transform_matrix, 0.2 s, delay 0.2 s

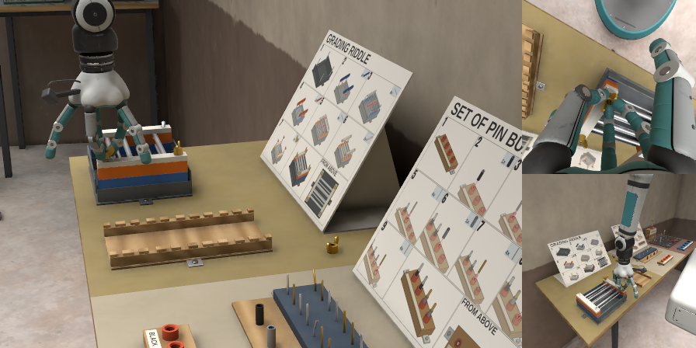R 429 -43 99, 0 0 -100, 55 84 0, 10, tips 0 -13 146, 90 -29 145, 7 10 146, -8 11 146, -89 -29 145. Base. Camera 145 -1547 578, 34 88 -33, 93 -37 -1
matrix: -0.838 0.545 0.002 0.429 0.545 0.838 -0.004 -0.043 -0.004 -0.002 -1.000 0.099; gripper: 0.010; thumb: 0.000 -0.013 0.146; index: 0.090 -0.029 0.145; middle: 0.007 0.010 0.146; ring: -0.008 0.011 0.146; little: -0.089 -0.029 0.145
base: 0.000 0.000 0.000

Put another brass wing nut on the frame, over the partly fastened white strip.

matrix: -0.545 0.838 -0.001 0.429 0.838 0.545 -0.005 -0.043 -0.004 -0.004 -1.000 0.099; gripper: 0.000; thumb: 0.000 -0.003 0.141; index: 0.090 -0.030 0.145; middle: 0.002 0.002 0.141; ring: -0.004 0.004 0.142
